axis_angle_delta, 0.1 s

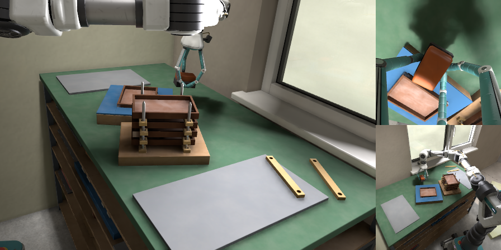R 395 -675 897, 6 8 -100, -99 -9 -6, 37, tips 0 -40 199, 7 16 194, -6 16 194. Base. Camera -738 -484 1290, 88 -17 -44, -15 -99 8

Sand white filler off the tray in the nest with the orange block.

position: 0.6 1.3 -0.3; rotation: 0.04 -0.05 1.00 11.3; gripper: 2.2; thumb: 0.0 3.6 -1.0; index: -0.6 -2.5 -0.7; middle: 0.8 -2.5 -0.7
base: 0.0 0.0 0.0
